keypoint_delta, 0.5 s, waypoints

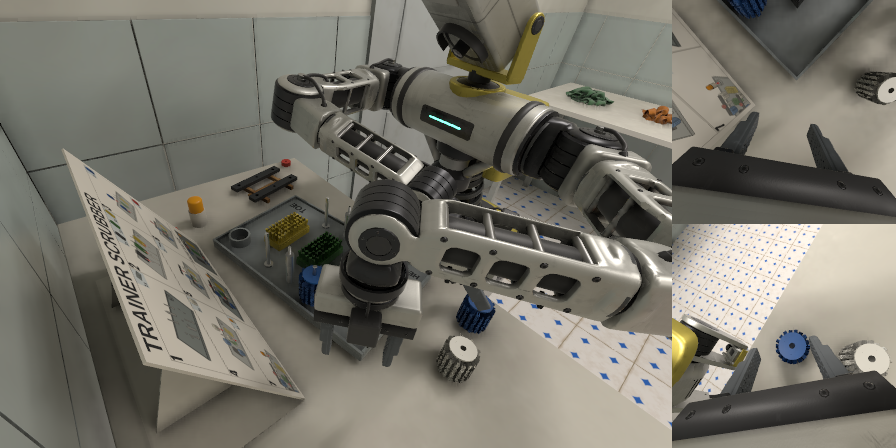R 279 422 391, 59 80 -12, -20 0 -98, 69. L 56 389 240, 0 100 1, 99 0 -17, 68. Base. Camera 511, 4 61 79, 100 -7 0

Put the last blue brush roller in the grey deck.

R502506490509491503514491502 L519510450499501498499501498 B500500500
